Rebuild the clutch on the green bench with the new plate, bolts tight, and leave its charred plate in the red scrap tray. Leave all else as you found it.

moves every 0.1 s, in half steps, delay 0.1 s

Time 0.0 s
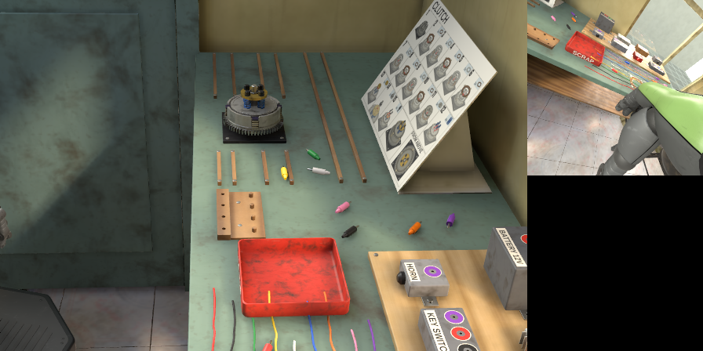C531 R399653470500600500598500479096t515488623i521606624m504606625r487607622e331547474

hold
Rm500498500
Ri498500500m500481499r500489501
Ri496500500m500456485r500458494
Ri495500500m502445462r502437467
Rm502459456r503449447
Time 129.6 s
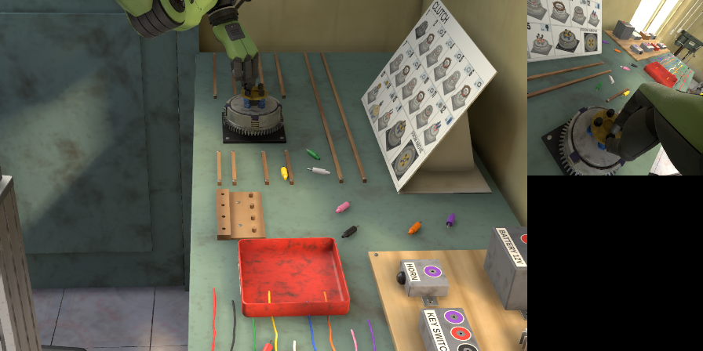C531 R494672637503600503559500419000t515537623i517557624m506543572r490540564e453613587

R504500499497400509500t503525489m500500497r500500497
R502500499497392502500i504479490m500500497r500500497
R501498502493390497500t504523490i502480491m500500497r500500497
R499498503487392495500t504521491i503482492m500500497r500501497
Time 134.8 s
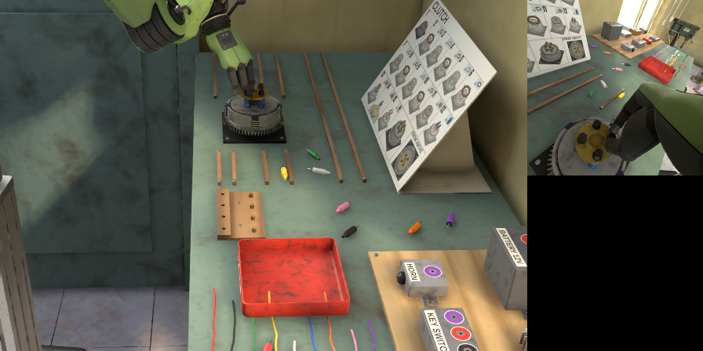C531 R494671629521597510543500410000t515536623i517557624m507543571r490540563e453616578

R507498500477414523500t502513495i502487495m500500497r500501498
R507500503476400519500t502515495i503486495m500500497r500501498
R504500502476394514500t503516494i503485494m500500497r500501498
R501500504475392510500t503518494i502485494m500500497r500501497
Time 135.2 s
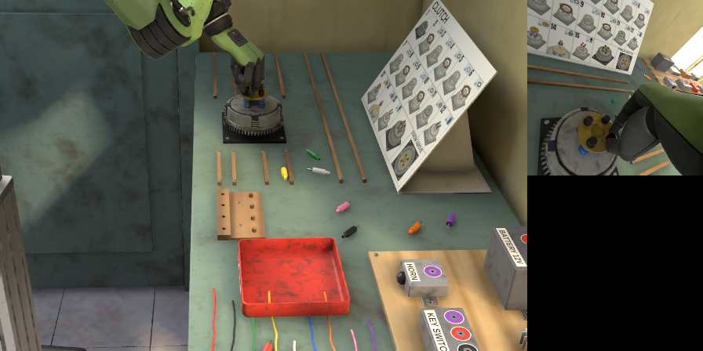C531 R494671629503600500588497453000t515536624i517556624m507544567r490541560e457615570

R499500506475392503500t503517494i501486494
R497500507474392498500t502516495i501487495m500501498r500501498
R496500505474392491500t502514495i502489496r500501498
R495502503476392487500t502513496i502490497m500501498
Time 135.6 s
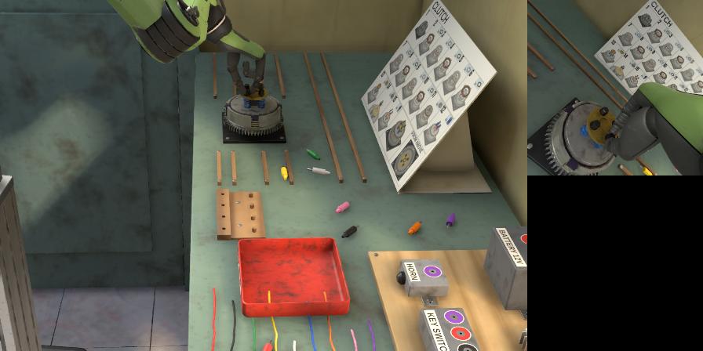C531 R495671630508598484596497528000t515536624i516556624m507544564r490543557e461611558

R494502502479392483500t501512496i501491497
R493502500481392479500t501510497i501492497
R493504497486392476500t501509497i501494497
R492504496491394477500t500507498i501495498
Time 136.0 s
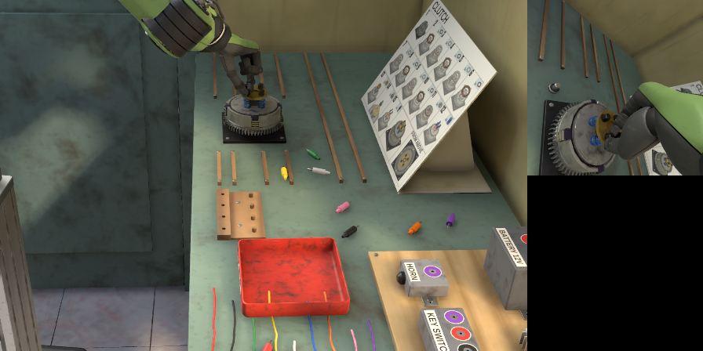C531 R494671630534593485549496587000t516535624i516556625m507545563r490543556e467604547

R494502495494400477500i501496499
R495502493496412481500t500510497i501492498
R498502494499432484500t501512496i501491497
R499502496500454490500i501490497
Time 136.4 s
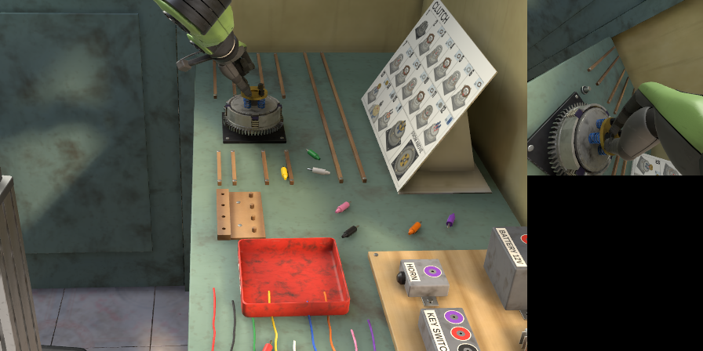C531 R494671629550586511483498598000t516536624i516557625m507545563r490543556e475591539

R499502498501476494500t500510497i501492497
Rt500509498i501493498
Rt500508498i501494498
Ri501495499
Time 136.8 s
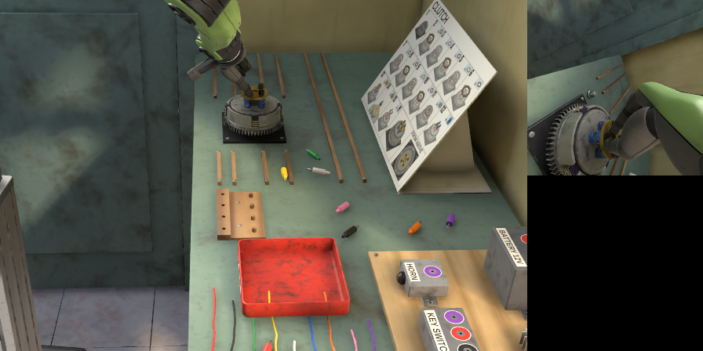C531 R494671629551584519468498595000t516535624i516557625m507545563r490543556e477587539

R500500500t500505498i500496499
Rt500502500i500499500
R500498500498506501500t500499500i500501500
R499492503499522506500t500498500i500502500
R502486506499544513500t500497500i500502500
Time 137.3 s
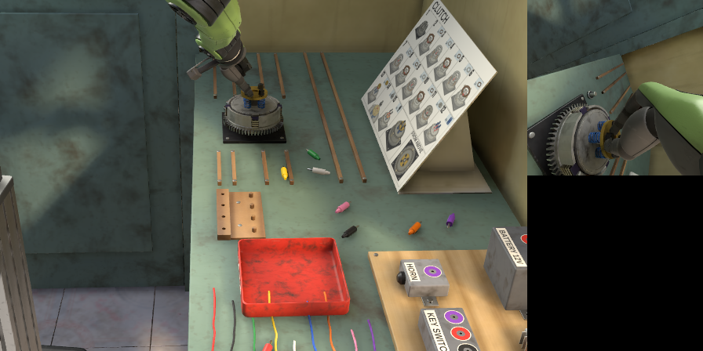C531 R494671629551584518469498595002t515535625i516558625m507545563r490543556e477587539

R501482509503572518500t500498500
R502482510506594520500m500499503r500499503
R505488514509606520500i500502500m500500504r500499505
R506494515513608523500m500497506r500499505
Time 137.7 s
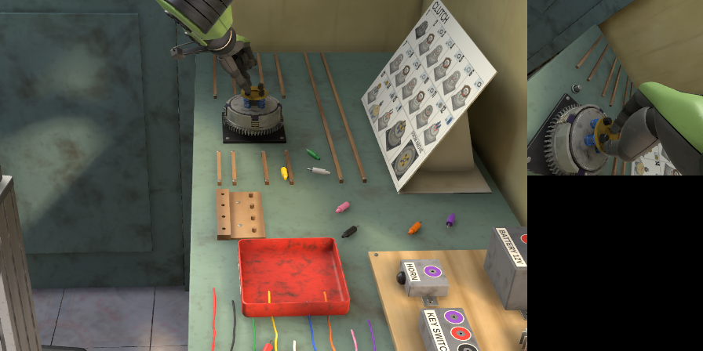C531 R494668630544590497516495599005t515532624i516560625m507544563r490543556e474593541

R506496515517608525500m499499507r500499506
R507496514523606523500m499500504r500499505
R508496512528606519500m500501504r500499504
R507496510530606516500i499500500m500500502r500499502
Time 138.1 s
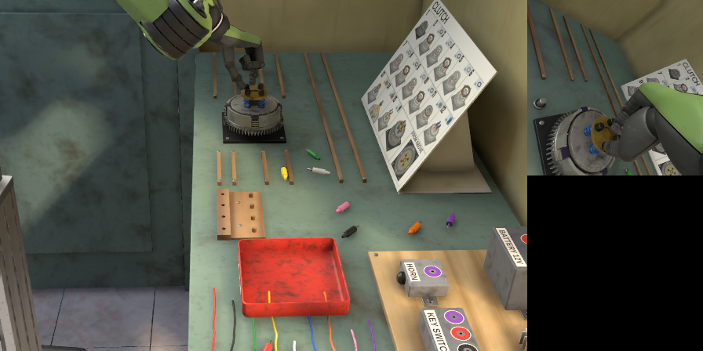C531 R494668633519597484581494559005t515532624i516562625m506543571r490541564e465607552

R506496508528608512500m500500502
R503498508525608507500m500501502
R503498508518608505500
R502500506510608500500
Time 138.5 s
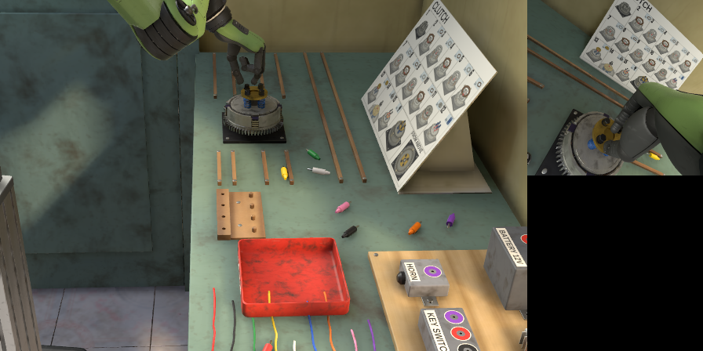C531 R494668635501600497599498485005t515532624i515562625m506543573r490540566e459613567

R501504504507608495500
R498510504506604491500
R496514501509586484500
R495516496511564480500
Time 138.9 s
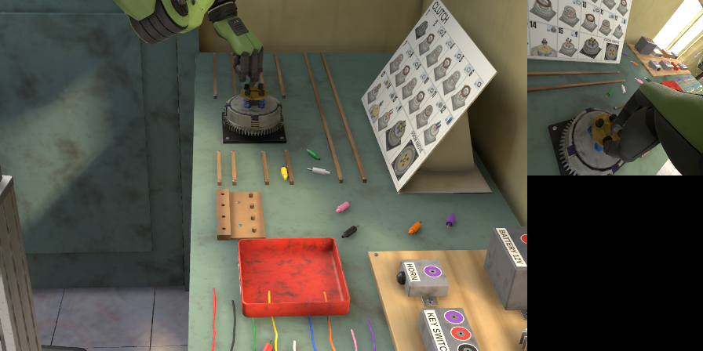C531 R494669637503600503561500421006t515532624i515562625m507544574r490540566e454613586

R498512494507534485500
R501504497504512495500
hold
hold
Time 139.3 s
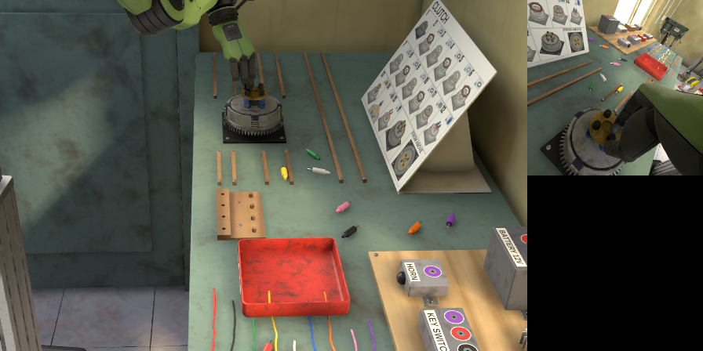C531 R494671637514599505535500406006t515532624i515562625m507544574r490540566e452613591

R498500501t500503499i501497499
R497500499500498500500t501512497i502489497m500500498r500500498
R499498498496488505500t500504499i501496499m500499500r499500500
R502498499495476511500t501512496i502489496m500500498r500500499
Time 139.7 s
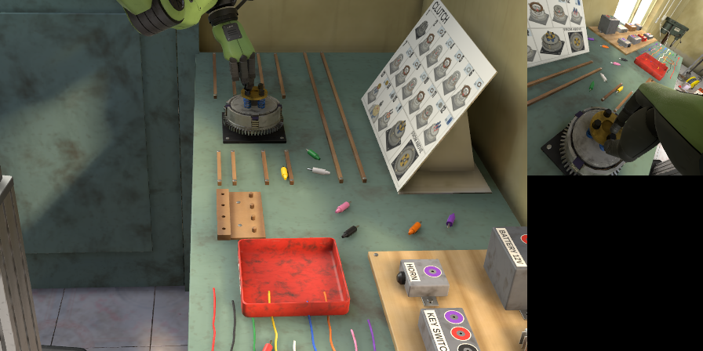C531 R494671637514599505535500406001t516535624i516559625m507544574r490540565e452613591

R504500499493456515500t502522491i504479491m500500497r500500497
R504502499493436517500t502524490i504478490m500500497
R504500499495414513500m500500497r500500497
R503500501497400507500t502521491i504481491m500500497r500500497
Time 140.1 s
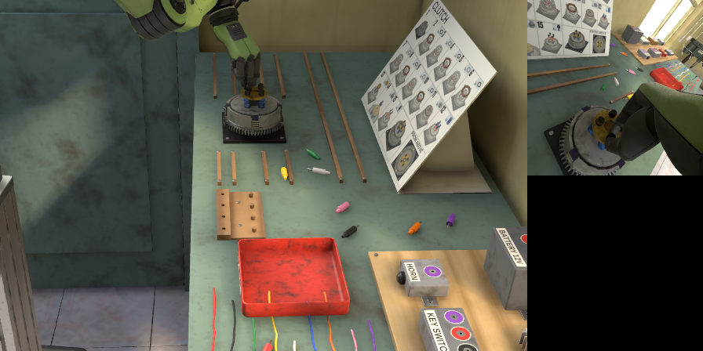C531 R494671637503600503561501421000t516537623i516556624m507544571r490540562e453614586

R502500499497394502500t501520492i503483493m500500497
R501498502493392497500t501518493i503485494m500500497r500501497
R499498503485392493500t501517494i503486495m500500497r500501497
R498500504479392490500t501515494i502488495m500500497
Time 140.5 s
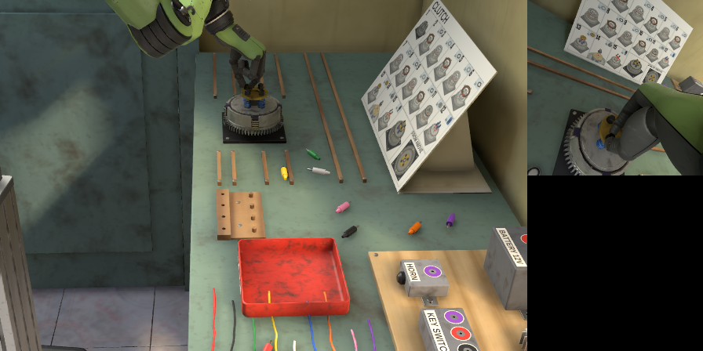C531 R494671637500600498600500492000t516536624i516556624m507544567r490541559e459613565

R496500505474394487500t500514495i501489495m500500497r500501498
R495500506470394482500t500512496i501490496
R493502505470394477500t500511496m500501498r500501499
R492504503472394471500t500513495i502488496r500501499
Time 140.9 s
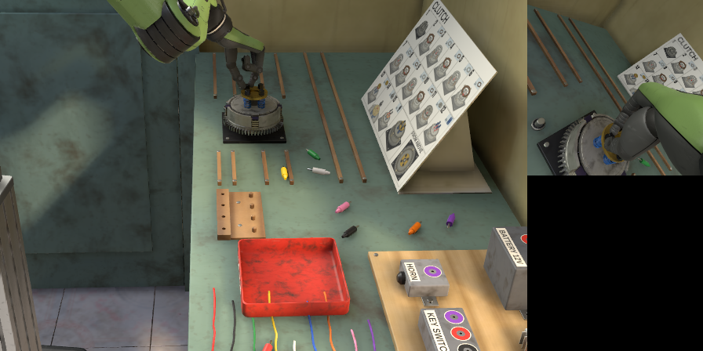C531 R494671637514598485583496555000t516536624i516557624m507544564r490542556e462611557

R492504498480394468500t500514495
R492504496486394466500t501516495i502486495
R494504495494402467500
R495504493501412473500t500514495i502487495
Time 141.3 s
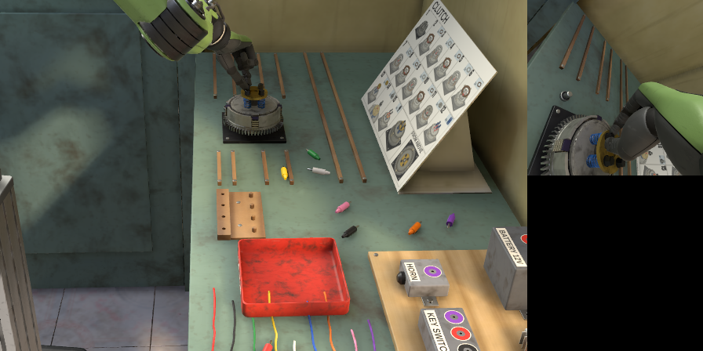C531 R493671637549587497512497599000t516537624i516557625m507545563r490543555e468602545

R497504492504434481500t501513495i502489496
R499502496504454488500t500511496i501491497
R501502497503476493500t500510497i501492497
Rt500509497
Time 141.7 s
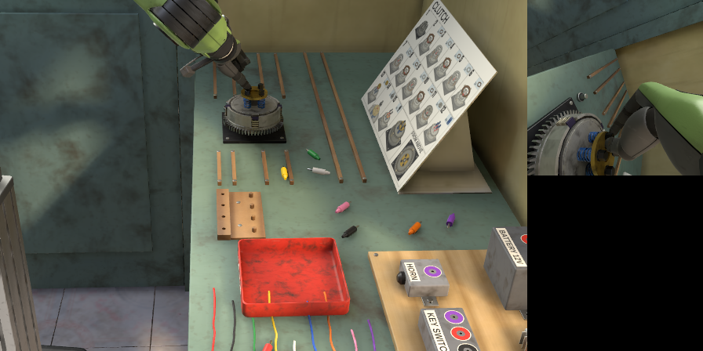C531 R493671637556580522469496595000t515536624i516557625m507545563r490543555e472596541

hold
hold
Rt501505499i501496499
R499498503499506503500t500500501i500500501
R501492504497522507500t500498500i500501500
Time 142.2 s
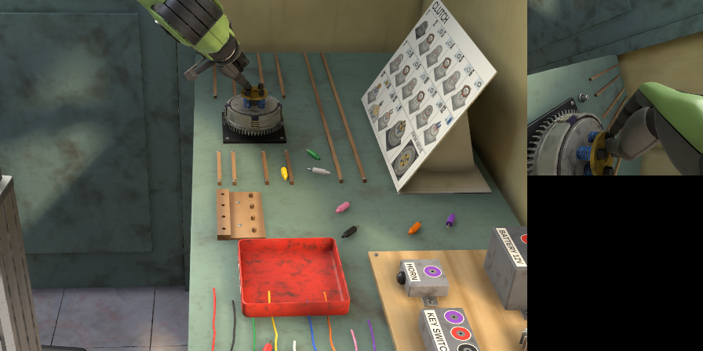C531 R493671637556580522468496595001t515536624i516558625m507545563r490543555e472596541

R502484506497544514500i500501500
R504480509498572521500i500501499
R507482510501594526500t500499500m500500502r500499502
R511488509507606531500t500498500i499502500m500501504r500499505
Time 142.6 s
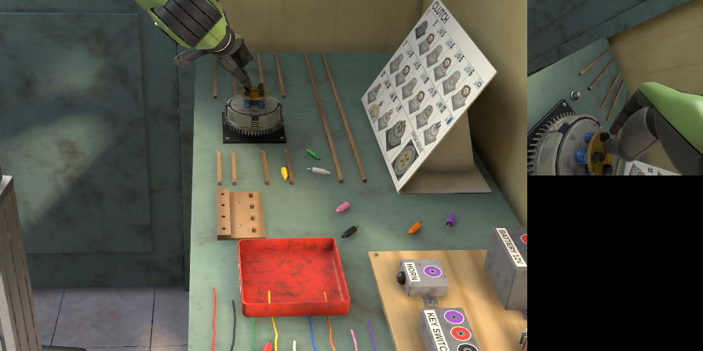C531 R494669637552585505497496600003t515534624i516558625m507545563r490543555e471599543

R516492506514608531500i499502501m500499506r500497506
R521494502522608528500i500502501m500497506r500498506
R524496500527608525500i500501500m499499506r500499505
R525496497531608520500i500501500m499500505r500500504
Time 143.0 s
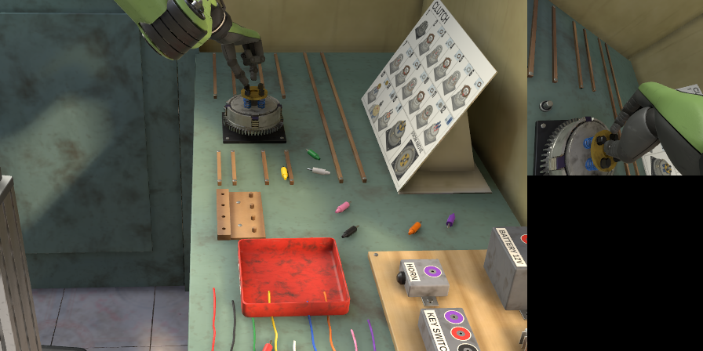C531 R495668638526595483568495573005t515532624i515561625m507544569r490540562e464608555

R522496497529608514500m500500502
R521496495526608509500m500500502
R518496495523608506500t500499501
R514498495518610502500
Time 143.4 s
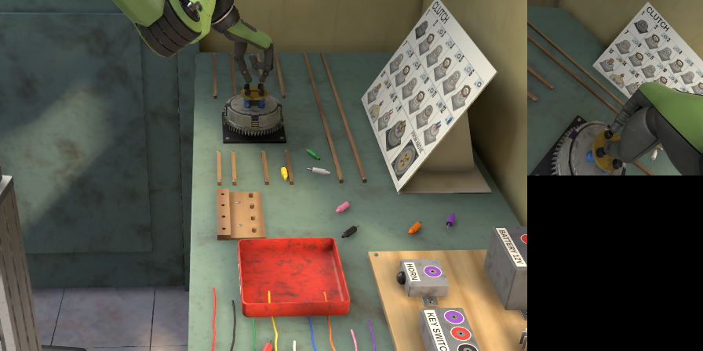C531 R499668638503600494600497493005t515532624i516562625m506543573r490540566e460612571

R512498496513610498500
R508504497511610495500
R503510498509604489500
R498516497508588487500
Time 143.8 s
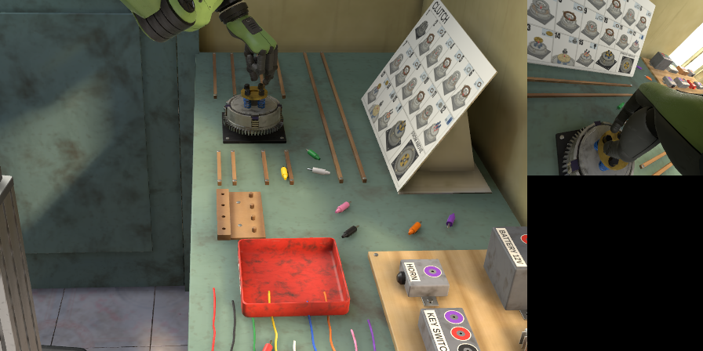C531 R501669638503600503566500425006t515531625i516562625m506543574r490540566e456610589

R497516495507564485500
R498510494505534489500
R501502497502512496500
hold
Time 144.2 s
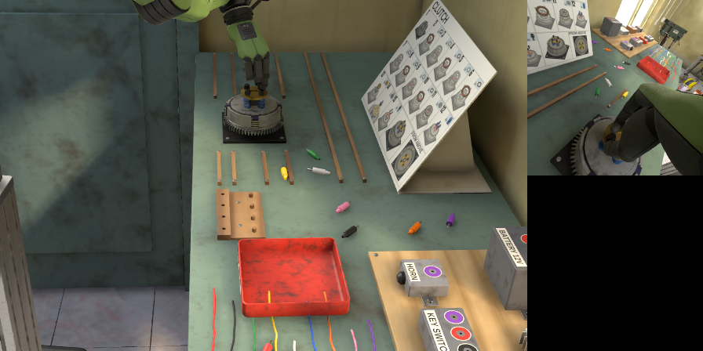C531 R501671638513599504532499405006t515531625i516562625m506543574r490540566e454609596

R500500500
Rt500504500i500496500
Rt501508498i501494498
R499500498500498500500t500503500i500497500
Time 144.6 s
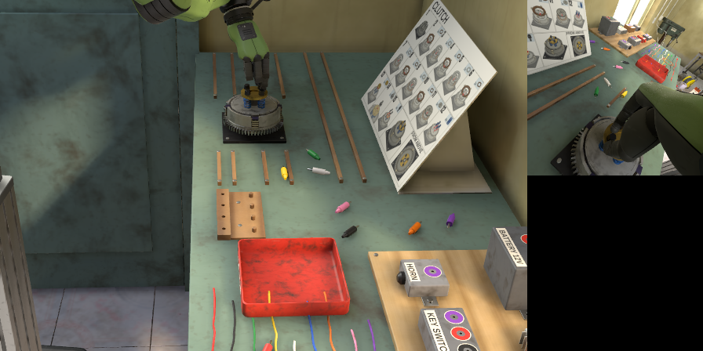C531 R501671638513599504532499405004t515533625i516560625m506543574r490540566e454609596

R499500498499488503500t501508498i501494498m500500499
R502500499497476507500t500509497i501493498m500500497r500500497
R502500499495456511500t500510497i501491497
R503500498495434513500t500511496i501491497m500500497r500500497
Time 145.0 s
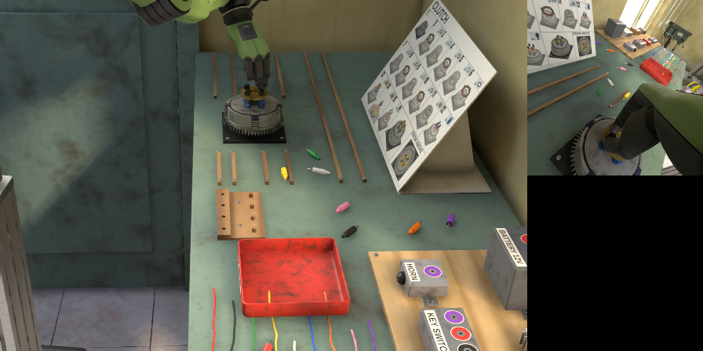C531 R501671638509600504543499410000t516536624i516558625m506544572r490540564e455610592

R504500499494414512500i501490497m500500497r500500497
R503500501491400508500t500510497i501492498m500500497
R501500502486392505500t500509497i501493498m500500497r500500497
R499500503484390501500t500508498i501494498m500500497r500501497
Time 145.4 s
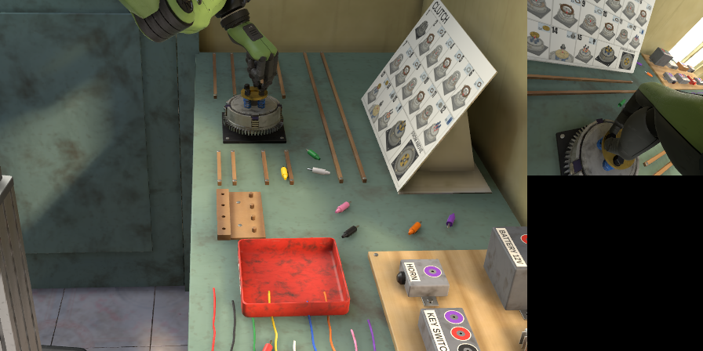C531 R501671638501600501583500444000t516536624i516557625m506544569r490540561e457612581

R498500504479392498500t500506498i501496498m500500497
R496500505474392494500t499505499i500498499r500501499
R496500505470392489500t499503499i500499499
R493502505467392484500t499505499i501496499m500500501r500501501
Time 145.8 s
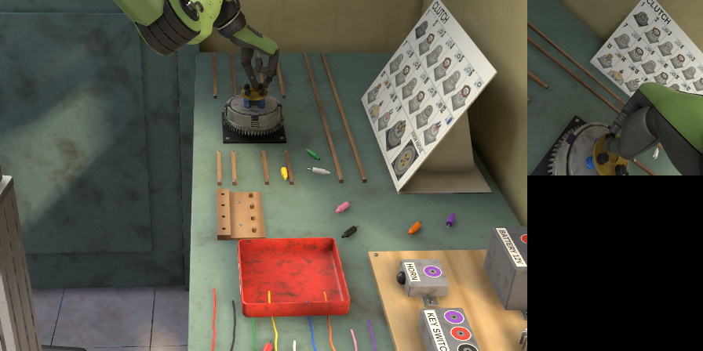C531 R501671638506599488598497519000t516536624i516558625m506544566r490541558e461611566

R492502503468392478500t499506498i501495499
R491504501472394473500t499508498i501493498m500501500r500501500
R492504498479394470500t499507498m500501498r500501499
R492504496488394469500t499506498i500495498
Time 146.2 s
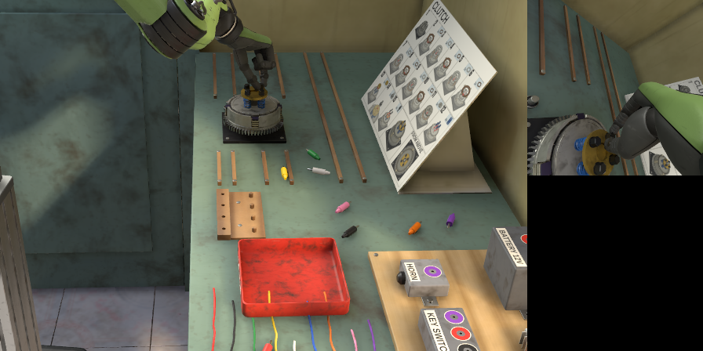C531 R501671638534592480557497582000t516536624i516558625m506544566r490542559e465608556

R494504492498400472500t499505498i500497499
R496504491504410478500t499504499m500499501r500499501
R499502491507432485500t500505498m500499502
R501502494509452492500t501507498i501494498
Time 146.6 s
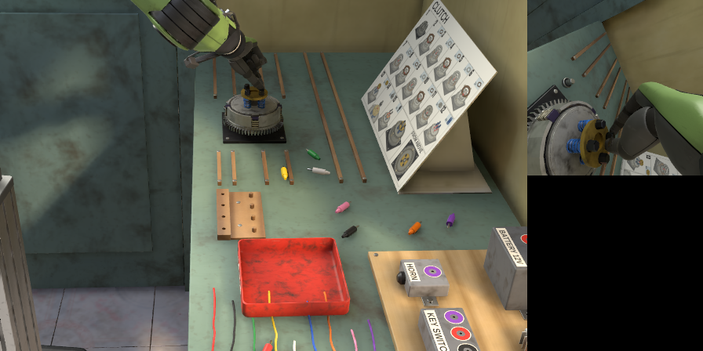C531 R501671638556582509490496599001t515536624i516558625m507545565r490543558e471598544

R501500497505476497500m500500499r500500499
R499500498502492499500t501508498i501493498
Rt501509498i501492498m500501498r500501498
Rm500501498
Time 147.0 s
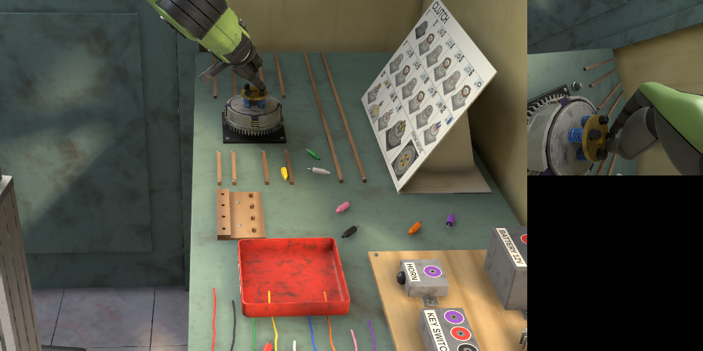C531 R501671637556579525468493594000t515536624i516558625m507544565r490542558e474594542

R500500500t501506498i501494498
Rt500502499i500498499m500499500
R501498502498506501500t500499500i500501500m500499501r500499501
R501492504496522505500t500498500i500502500
